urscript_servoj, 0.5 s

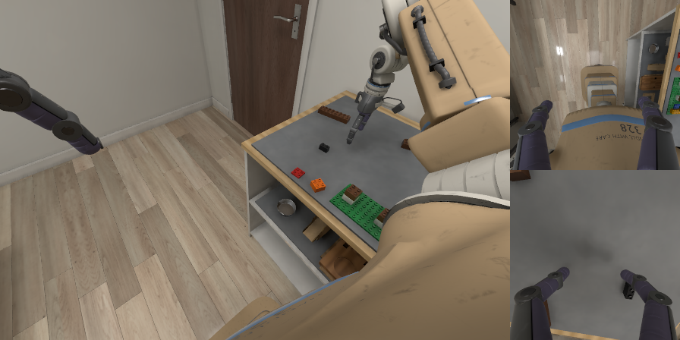R joints 119 36 124 66 50 38 59, 323 -665 67, 0 0 -100, -20 98 0, 78, tips 0 -47 146, 0 47 146. L joints 170 -6 -120 83 -60 81 -90, 278 51 399, 0 0 -100, 0 -100 0, 126, tips 0 75 146, 0 -74 147. Torso joints 443. Base. Head -38 48. Camera 87 -52 510, 53 -41 -74, -62 -79 0
servoj([2.0772, 0.6312, 2.1570, 1.1472, 0.8706, 0.6713, 1.0278]) # right
rq_move(97) # right
set_thumb([0.000, -0.047, 0.146]) # right
set_index([0.000, 0.047, 0.146]) # right
servoj([2.9624, -0.1083, -2.0987, 1.4441, -1.0537, 1.4170, -1.5782]) # left
rq_move(0) # left
set_thumb([0.000, 0.075, 0.146]) # left
set_index([0.000, -0.074, 0.147]) # left
set_torso([0.443])
set_base([0.000, 0.000, 0.0000])
set_head([-0.6633, 0.8358])

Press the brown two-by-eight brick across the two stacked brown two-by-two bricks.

servoj([2.0810, 0.6260, 2.1504, 1.1574, 0.8724, 0.6657, 1.0248]) # right
rq_move(98) # right
servoj([2.9646, -0.1017, -2.0933, 1.4516, -1.0569, 1.4143, -1.5764]) # left
set_base([0.097, -0.067, 0.0000])
